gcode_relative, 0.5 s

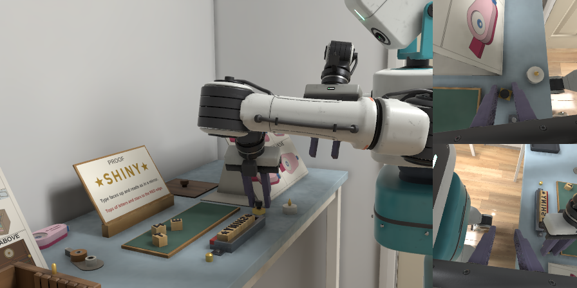R 260 -48 179, 4 50 -87, 100 -8 0, 40. L 428 -79 34, 4 -45 -89, -100 -8 0, 30. Base. Camera 65 996 391, 40 -90 -18, -91 -40 -3

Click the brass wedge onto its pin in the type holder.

T2 G91 G1 X0.0 Y0.0 Z14.1 A0.0 B0.0 C0.0 S0.0
